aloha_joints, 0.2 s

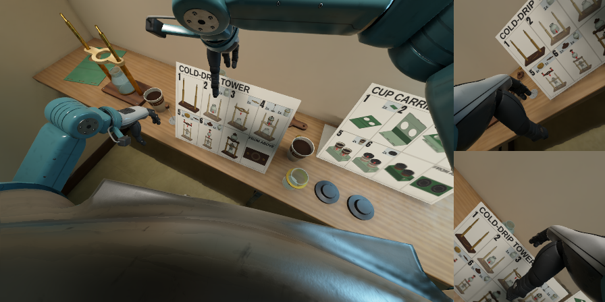R joints 108 -4 -89 92 65 -97 100, 462 90 1082, 0 0 -100, 99 -12 0, 96, tips 15 -12 123, 21 104 125, 4 106 125. L joints -14 41 16 138 39 -78 15, 362 339 897, 0 0 -100, -99 11 0, 77, tips 15 -1 125, 21 -92 125, 4 -92 126. Torso joints 316. Base. Camera 126 12 1350, 43 9 -90, 20 -98 0
[-0.252, 0.718, 0.282, 2.405, 0.682, -1.355, 0.257, 0.80, 0.015, -0.001, 0.125, 0.021, -0.092, 0.125, 0.004, -0.092, 0.126, 1.882, -0.064, -1.555, 1.605, 1.130, -1.696, 1.746, 1.00, 0.015, -0.012, 0.123, 0.021, 0.104, 0.125, 0.004, 0.106, 0.125, 0.316, 0.000, 0.000, 0.000]

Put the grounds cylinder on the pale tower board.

[-0.078, 0.770, 0.181, 2.455, 0.705, -1.490, 0.358, 0.80, 0.015, -0.001, 0.125, 0.021, -0.092, 0.125, 0.004, -0.092, 0.126, 1.882, -0.063, -1.555, 1.604, 1.130, -1.695, 1.745, 1.00, 0.015, -0.012, 0.123, 0.021, 0.105, 0.124, 0.004, 0.106, 0.125, 0.316, 0.000, 0.000, 0.000]
